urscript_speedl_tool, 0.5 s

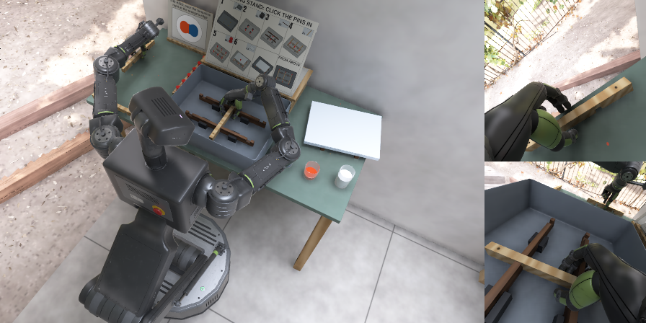R 8 1173 1005, -20 95 -26, -88 -5 48, 30, tips 15 25 124, 24 69 125, 6 71 125, -10 41 61, -22 40 56. L -432 1182 1365, -5 100 3, 88 6 -46, 38, tips 15 -20 124, 24 -73 126, 6 -74 125, -10 -40 66, -21 -39 60. Base. Camera 2002, 5 84 55, 100 -6 0

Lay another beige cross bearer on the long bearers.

speedl(in_tool([0.000, 0.000, 0.000, 0.00, 0.00, 0.01]), a=5) # right
rq_move(176) # right
set_thumb([0.000, 0.000, 0.000]) # right
set_index([-0.002, -0.002, 0.000]) # right
set_middle([0.000, -0.006, 0.002]) # right
set_ring([0.000, 0.003, 0.010]) # right
set_little([0.000, -0.001, 0.002]) # right
speedl(in_tool([0.000, 0.000, 0.000, 0.00, 0.00, 0.00]), a=5) # left
rq_move(203) # left
set_thumb([0.000, -0.018, 0.000]) # left
set_index([0.000, 0.024, 0.000]) # left
set_middle([0.000, 0.020, 0.000]) # left
set_ring([0.000, 0.000, 0.000]) # left
set_little([0.000, 0.000, 0.000]) # left
set_base([0.000, 0.000, 0.000])
